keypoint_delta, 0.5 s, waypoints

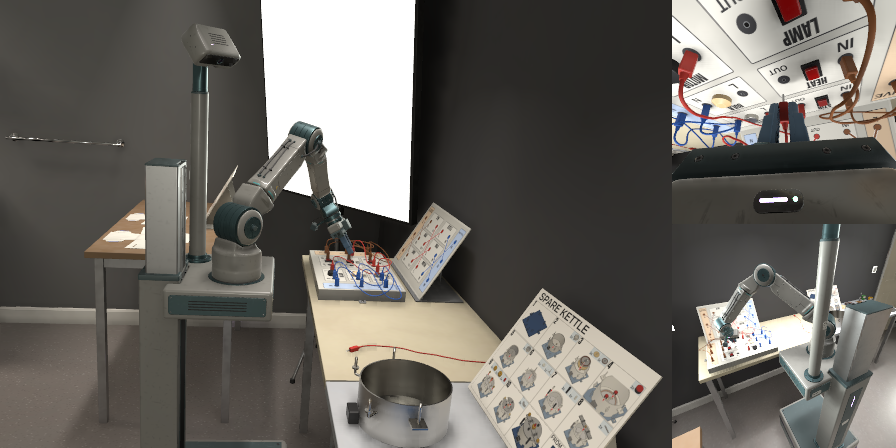R 98 583 2049, 54 83 -13, 23 1 97, 11. Base. Camera 683, 2 23 97, 100 -7 0

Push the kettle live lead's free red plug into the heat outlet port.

R500517501502500510497500489 B500500500
